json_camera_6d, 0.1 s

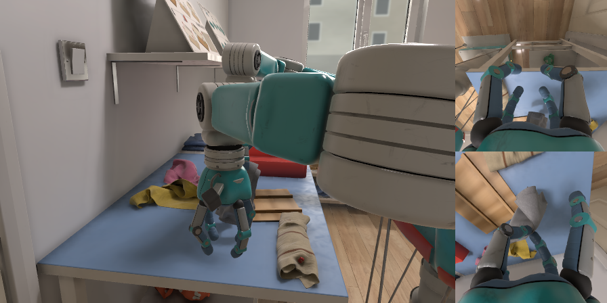R 18 11 724, -6 97 25, -96 1 -27, 0, tips 0 -8 120, 76 0 122, 0 5 119, -85 0 118. L -5 143 503, 0 97 24, -82 14 -56, 44, tips 0 29 123, 29 0 123, 0 -29 123, -29 0 123. Base. Camera 371, 0 -97 -24
{"right": {"position": [0.018, 0.011, 0.724], "rotation": [0.261, 0.252, -0.932, -0.964, 0.010, -0.267], "gripper": 0.000, "thumb": [0.000, -0.008, 0.120], "index": [0.076, 0.000, 0.122], "middle": [0.000, 0.005, 0.119], "ring": [-0.085, 0.000, 0.118]}, "left": {"position": [-0.005, 0.143, 0.503], "rotation": [0.572, 0.197, -0.796, -0.820, 0.136, -0.556], "gripper": 0.044, "thumb": [0.000, 0.029, 0.123], "index": [0.029, 0.000, 0.123], "middle": [0.000, -0.029, 0.123], "ring": [-0.029, 0.000, 0.123]}, "base": [0.000, 0.000, 0.000]}

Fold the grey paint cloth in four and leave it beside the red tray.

{"right": {"position": [0.019, 0.008, 0.733], "rotation": [0.098, 0.248, -0.964, -0.993, -0.035, -0.110], "gripper": 0.000, "thumb": [0.000, 0.008, 0.110], "index": [0.076, 0.000, 0.122], "middle": [0.000, -0.015, 0.104], "ring": [-0.085, 0.000, 0.118]}, "left": {"position": [-0.005, 0.143, 0.504], "rotation": [0.572, 0.197, -0.796, -0.820, 0.136, -0.556], "gripper": 0.044, "thumb": [0.000, 0.029, 0.123], "index": [0.030, 0.000, 0.123], "middle": [0.000, -0.028, 0.123], "ring": [-0.030, 0.000, 0.123]}, "base": [0.000, 0.000, 0.000]}
